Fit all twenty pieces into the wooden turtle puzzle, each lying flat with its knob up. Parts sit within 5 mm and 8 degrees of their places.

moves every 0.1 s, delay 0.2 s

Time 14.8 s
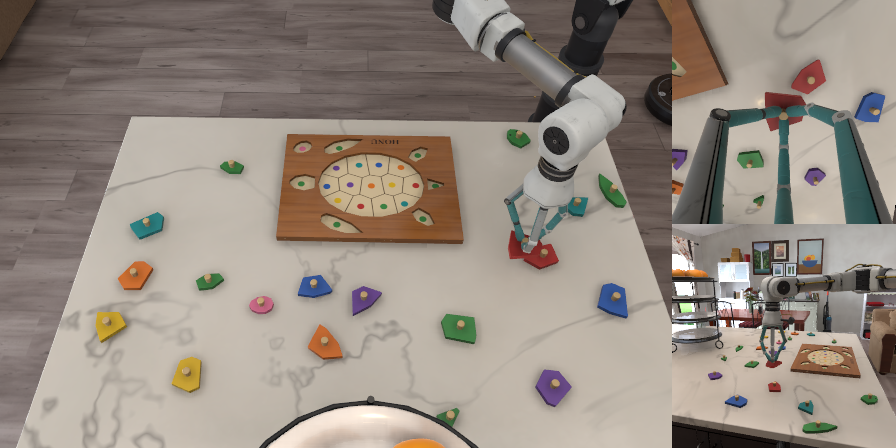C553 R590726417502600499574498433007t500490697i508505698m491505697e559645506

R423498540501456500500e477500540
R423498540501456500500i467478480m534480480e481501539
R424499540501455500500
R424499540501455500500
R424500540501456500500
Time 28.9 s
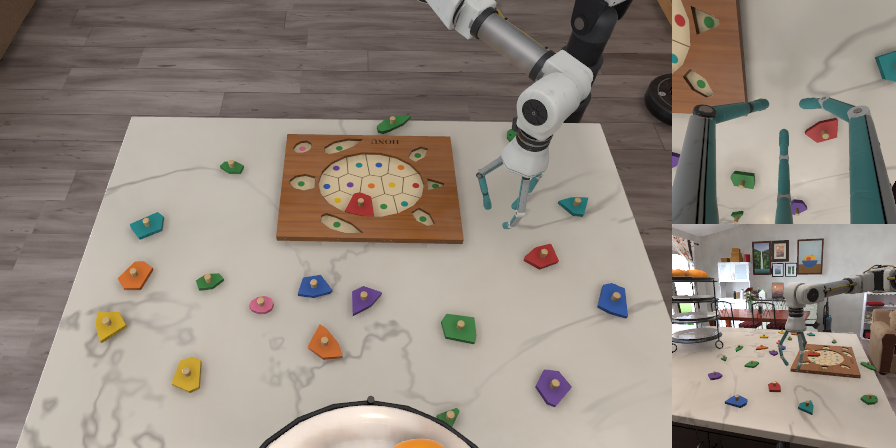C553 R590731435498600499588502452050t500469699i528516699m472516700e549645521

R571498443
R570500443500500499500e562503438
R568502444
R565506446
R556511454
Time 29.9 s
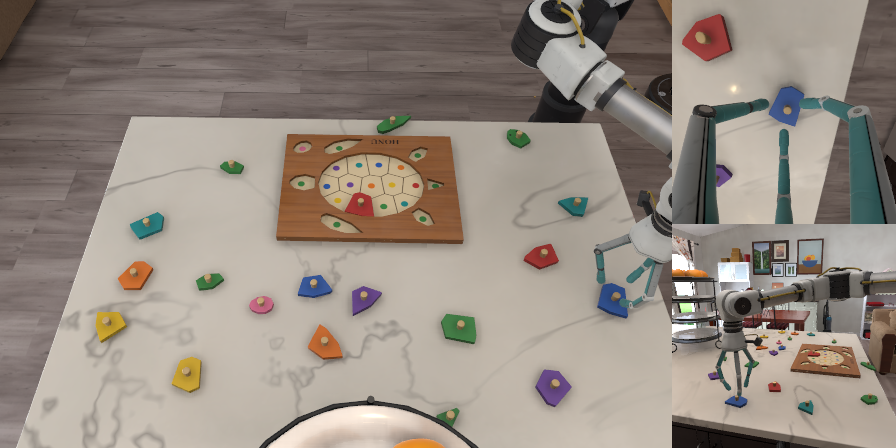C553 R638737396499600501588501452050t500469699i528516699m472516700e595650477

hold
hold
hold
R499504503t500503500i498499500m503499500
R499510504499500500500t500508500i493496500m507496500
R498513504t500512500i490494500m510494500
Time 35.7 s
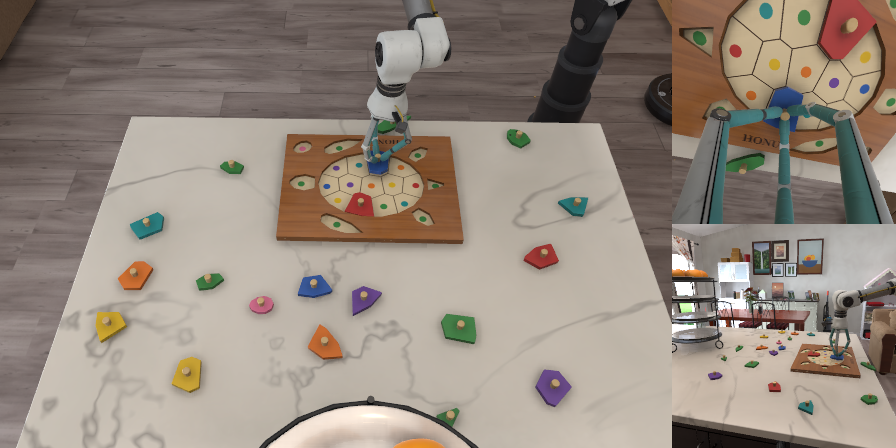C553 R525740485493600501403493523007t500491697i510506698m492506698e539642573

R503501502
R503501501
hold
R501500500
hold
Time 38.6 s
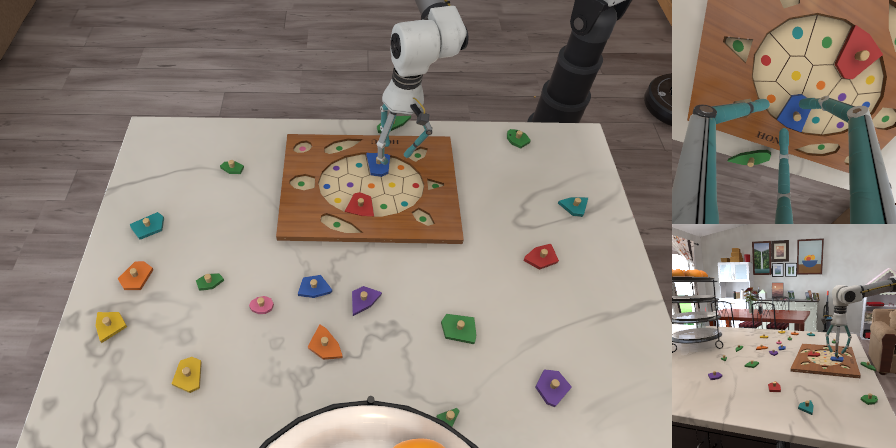C553 R535733482495600500400495506049t500469699i527516700m473515700e539641574

R583499478501456499500e500503458
R583499478501456498500e501504454
R584499477501456498500e503504448
R584498477501456498500e506505443
R584498477501456499500e509505439
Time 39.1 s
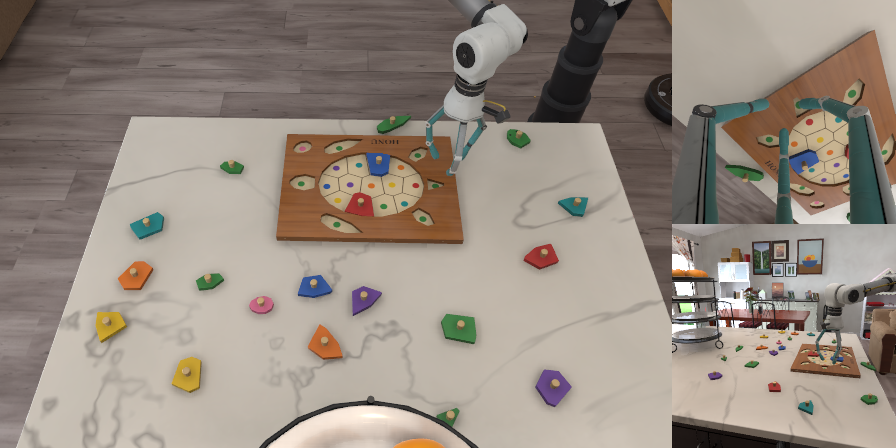C553 R566732473496600498414496450049t500469699i527516700m473515700e539641561

R583499477501456499500e513506436
R583499477501456499500e519506432
R583499478501456499500e524507430
R582502479501457499500
R579505479501458499500
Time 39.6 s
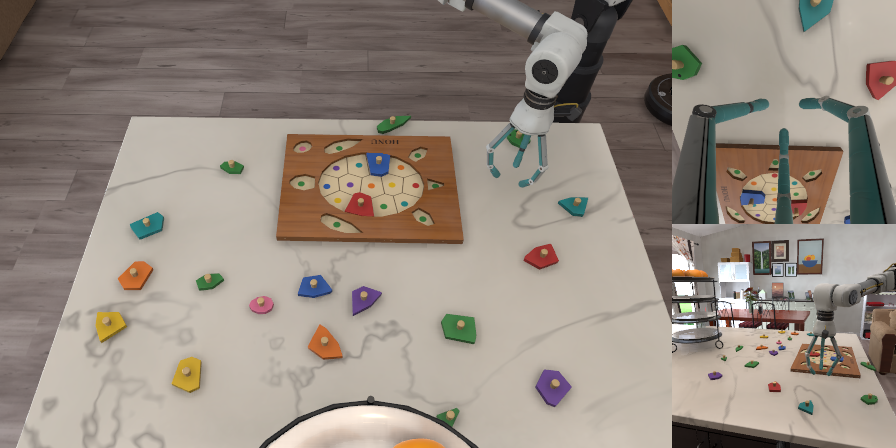C553 R600732464499600498459498409049t500469699i527516700m473515700e543644536

R568510482501464499500
R555513486501471500500
R536513492500481500500
R520511497500489500500
R509507500
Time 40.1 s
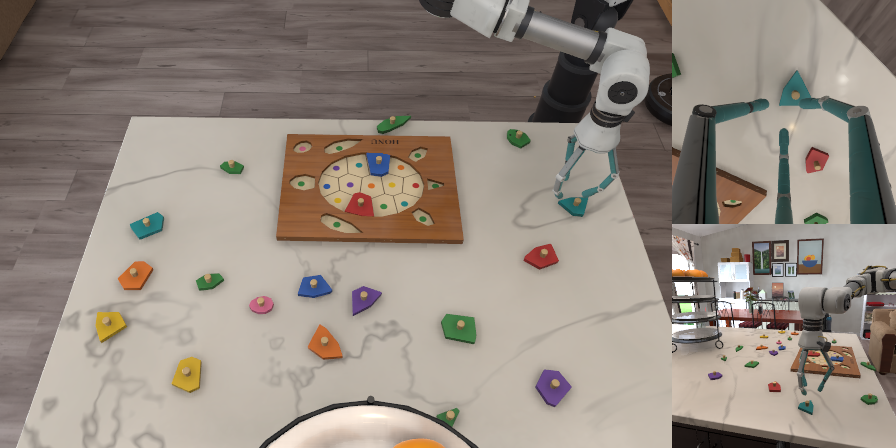C553 R629735456500600500512500401049t500469699i527516700m473515700e556646510

R503503501
hold
hold
hold
hold
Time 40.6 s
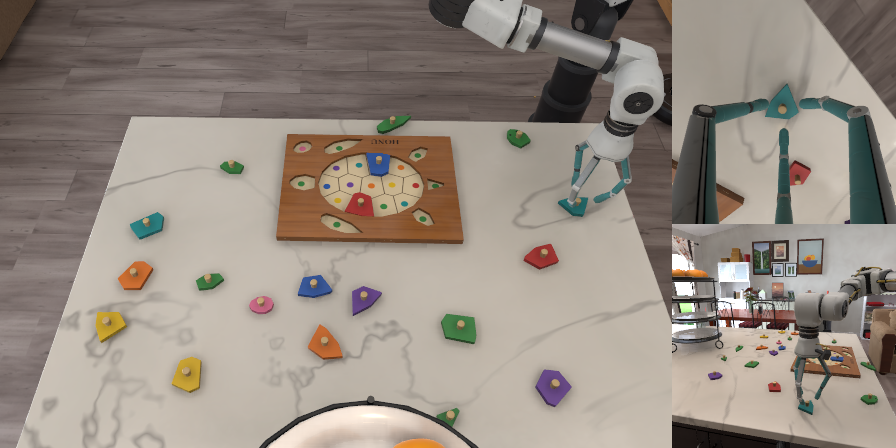C553 R635738455500600500521500402049t500469699i527516700m473515700e560648505

hold
R500498503
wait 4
R499505502t500505500i495497500m505497500
R499511502500500499500t500511500i490494500m510494500
R499515502t500512500i489494500m511494500
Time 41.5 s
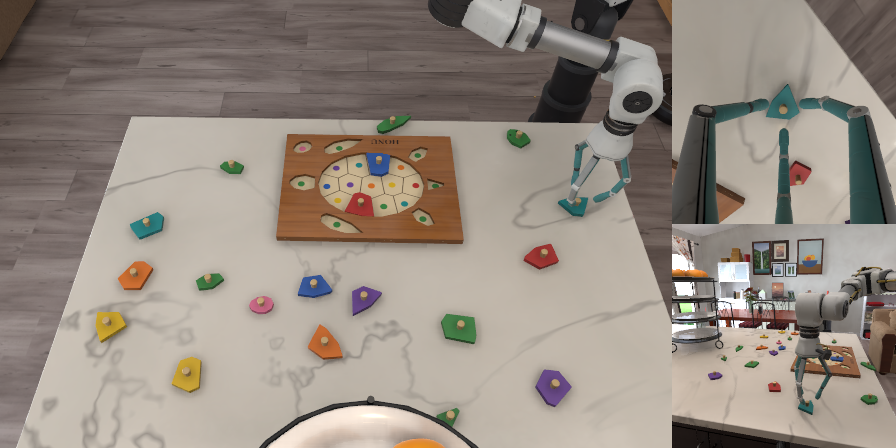C553 R634738455500600500521500402049t500469699i527516700m473515700e560647505

R499514502t500512500i489494500m511494500
R500509502t500503500i498499499m502499499
Rt500508497i489493496m511493496
Rt500502500i498499500m502499500
Rt500503501i498499501m502499501
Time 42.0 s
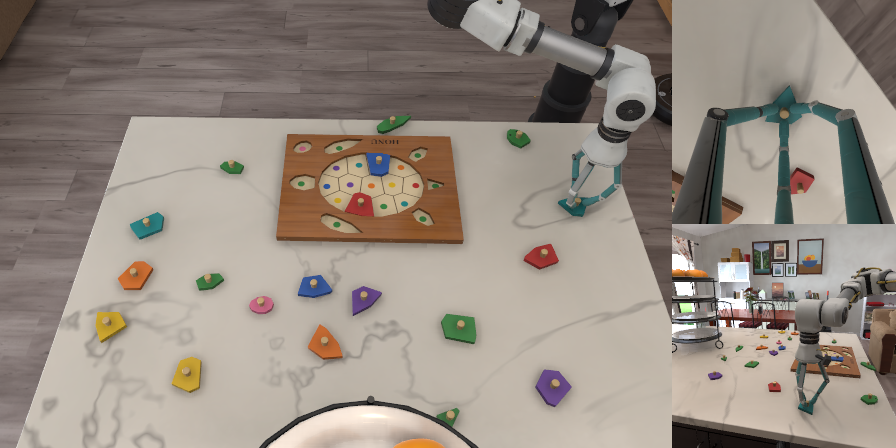C553 R634743455501600500521500402019t500484699i514508699m487508700e560648505

Rt500502500i497498499m504498499
R500498502t500516494i479488491m521488491
R500491502t500527488i466480482m534480482
R499481502499501500500t500528487i465480481m535480480
R493470501499506500500
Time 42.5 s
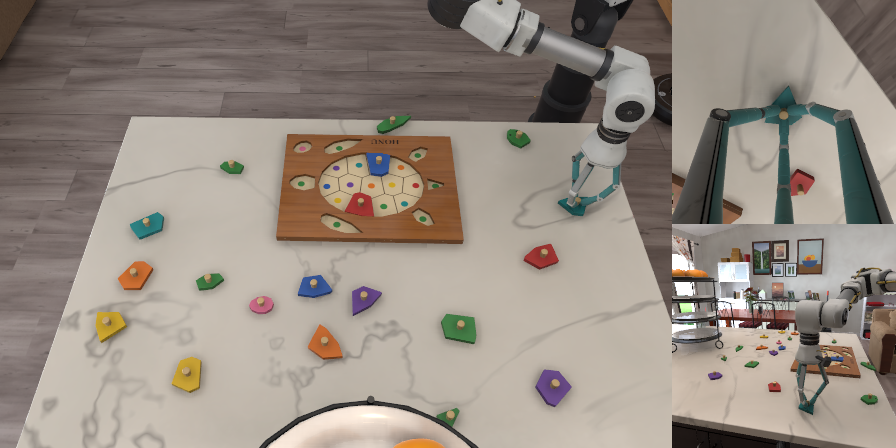C553 R634744455501600500521500402009t500488698i510506698m491505698e560648505

R484464502500513500500t500526489m534480481
R469468502500524500500t500526489i465479481m535479480
R456477503501534500500m535478480
R444486503501543500500e476495539
R437493503501548501500e475497542
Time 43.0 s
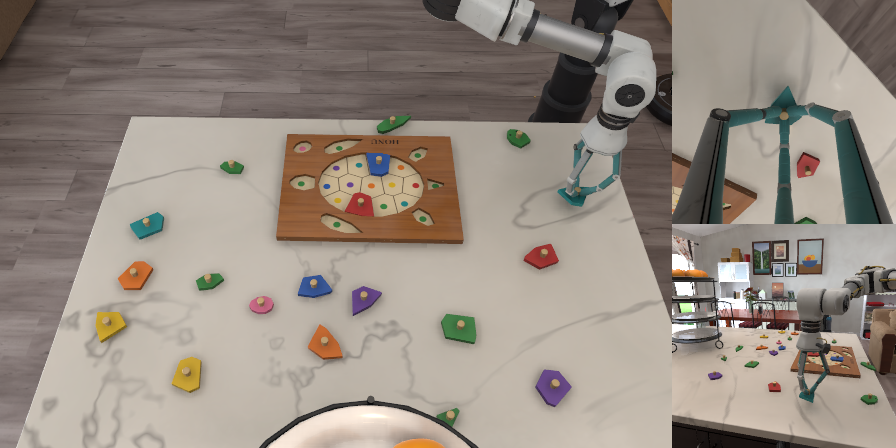C553 R630734455501600500510500400007t500490697i509506698m492505698e556646510

R434497504500551501500e478498544
R433499504500552501500e480498544
R433499504500552501500e482498543
R433499504500553500500
R432499503500553500500
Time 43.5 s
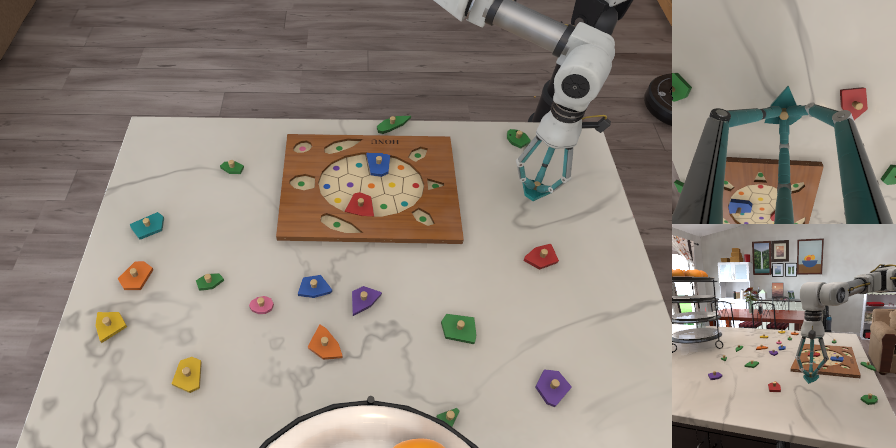C553 R605731456501600500448500415007t500490697i508506698m492505698e547645526

R432499503500553501500
R432498503500552501500e492499529
R433498504500552501500e494501525
R433499504500552500500e495501523
R433500504500553500500e497500516
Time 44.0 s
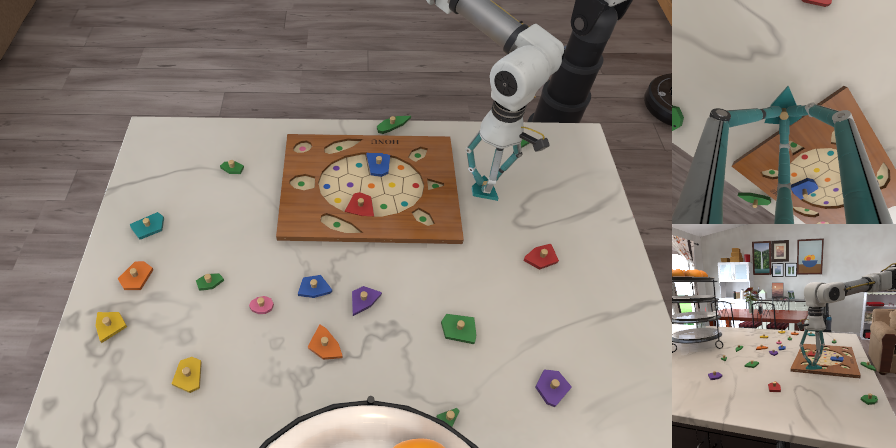C553 R578731456500600500404501472007t500490697i508506698m492505698e542643541

R434502503500552501500e498500511
R437506503500549501500e499501506
R445511503500542501500i465478480e499503503
R456515503500534501500
R472515502500523501500
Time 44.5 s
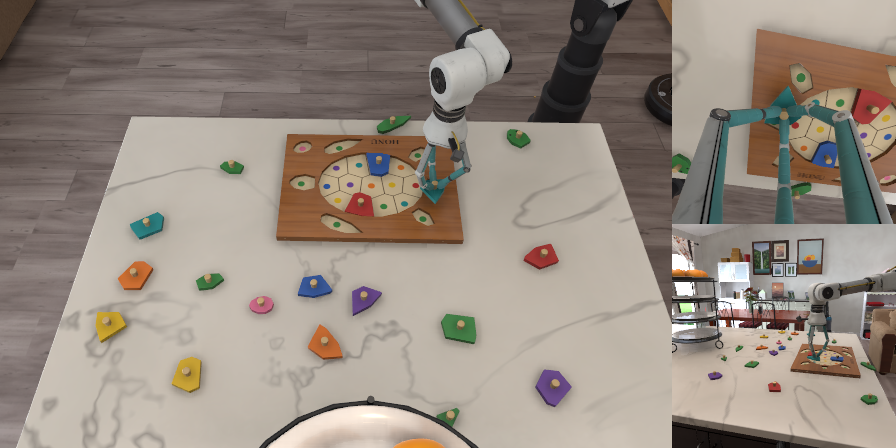C553 R553731457501600500407501536007t500490697i508506698m492505698e540644548

R485514501500513501500
hold
R499503501499502501500
hold
hold
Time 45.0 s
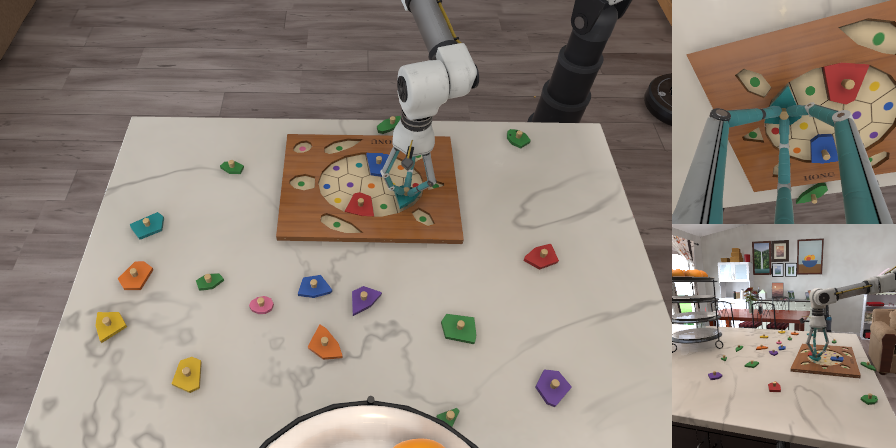C553 R539738457500600501428500569007t500490697i508505698m492505698e540644548

R501499501500500500500
hold
hold
R502500500501501500500
R503501500502502501500m535477479
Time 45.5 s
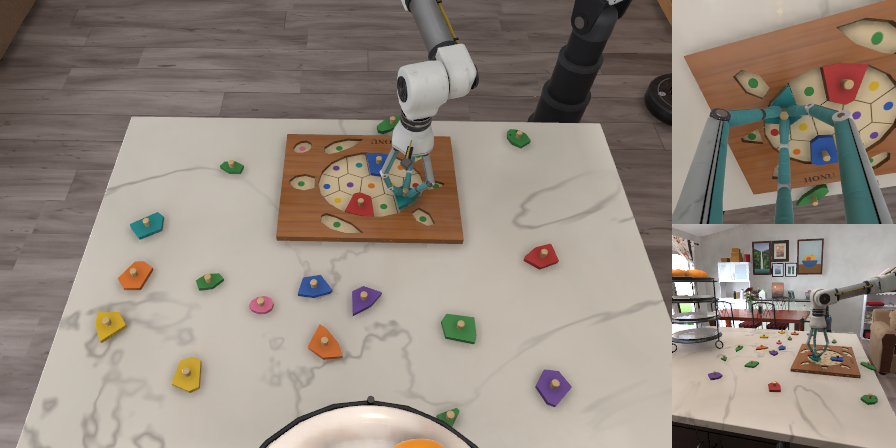C553 R538738457500600500428500570007t500490697i508505698m492505698e540644549

R503503500
R502505500502502501500
R501505500
R501505500
R502504500
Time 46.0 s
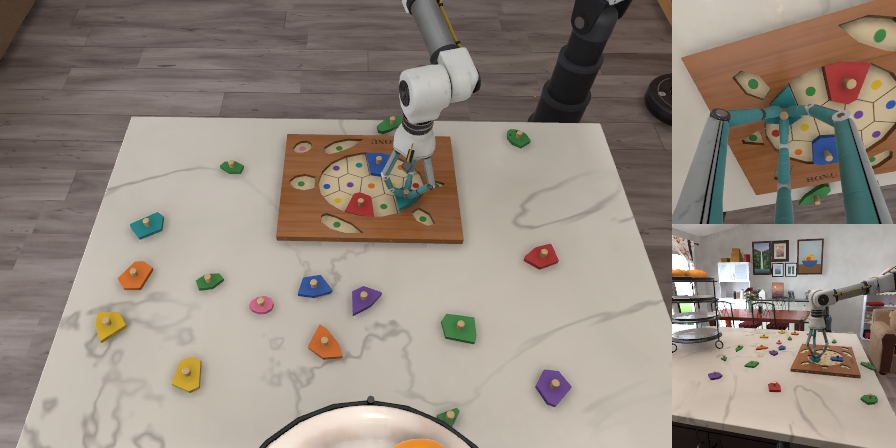C553 R539739457499600502430498571007t500490697i508505698m492505698e540644547

R502502499
R502501499
R502501499
hold
hold
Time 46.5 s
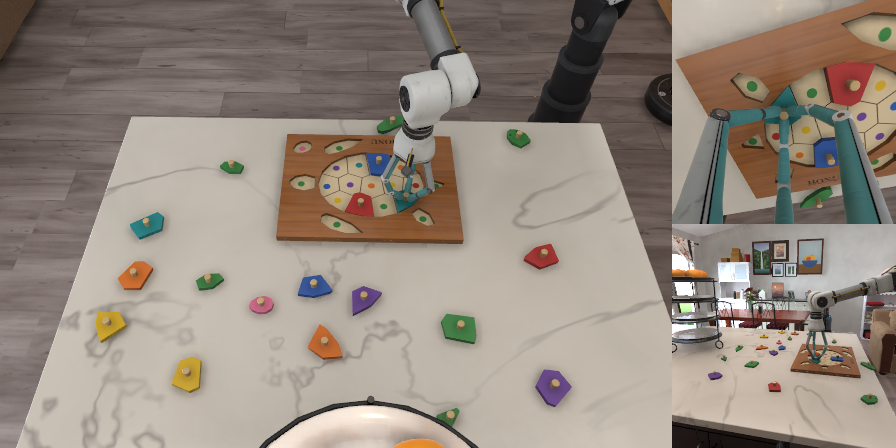C553 R539741457499600503430498571007t500490697i508505698m492505698e541644545

hold
Rt500513495i482488491m519488491
Rt500499500i500500501m500500501
R501498500i501500500m499500500
Rt500499500i501501500m499500500
Rt500498500i501500499m499500499
R501497501t500497500i502501500m498501500
R501491501t500490501i509505500m490505500
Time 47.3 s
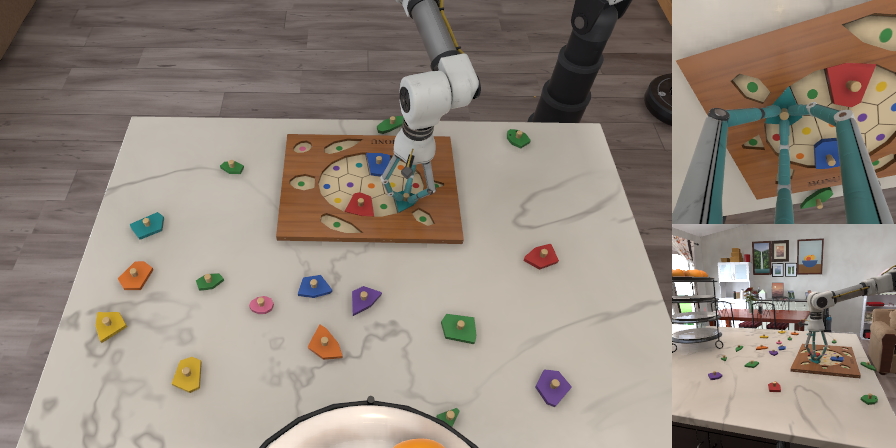C553 R539741456499600502430498571012t500488698i511507699m490507699e541644545

R502484501500499500500t500484501i514507501m484509500
R503482500500498500500t500485502i514507501m486508501
R507483499500494500500
R516484493500486500500
R527484488500477500500e503503487
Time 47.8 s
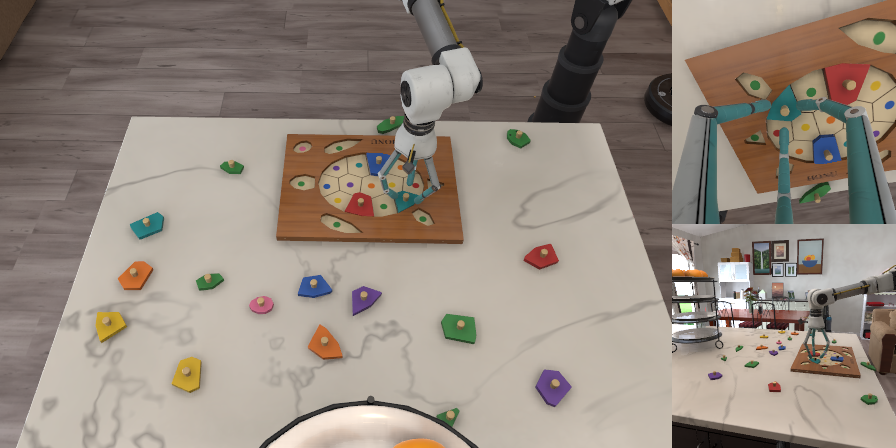C553 R539738456499600502429498571043t500472699i524514699m475515699e541644546

R540486481500466500500e505504478
R550489476500457500500e507504472
R557493472499450500500e509503466
R560496470499447500500e511503462
R561498470500446499500e514504459
